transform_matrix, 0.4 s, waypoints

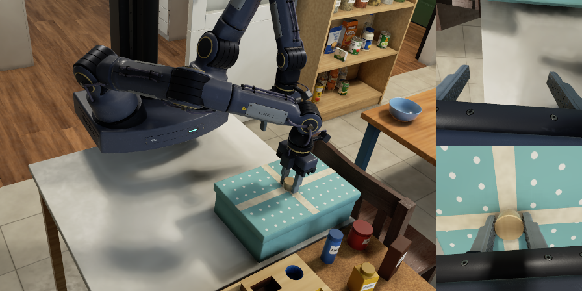R 525 181 127, 0 -1 -100, 100 4 0, 37. L 311 296 176, 1 0 -100, 1 -100 0, 110. Base. Camera 1202 -579 945, -66 48 -58, 53 84 10
right matrix: -0.043 0.999 0.003 0.525 0.999 0.043 -0.009 0.181 -0.009 0.002 -1.000 0.127; gripper: 0.037
left matrix: 1.000 0.007 0.005 0.311 0.007 -1.000 0.000 0.296 0.005 0.000 -1.000 0.176; gripper: 0.110
base: 0.000 0.000 0.000

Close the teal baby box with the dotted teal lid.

right matrix: -0.043 0.999 0.003 0.525 0.999 0.043 -0.008 0.181 -0.008 0.002 -1.000 0.127; gripper: 0.060
left matrix: 1.000 0.007 0.005 0.311 0.007 -1.000 0.001 0.297 0.005 -0.001 -1.000 0.176
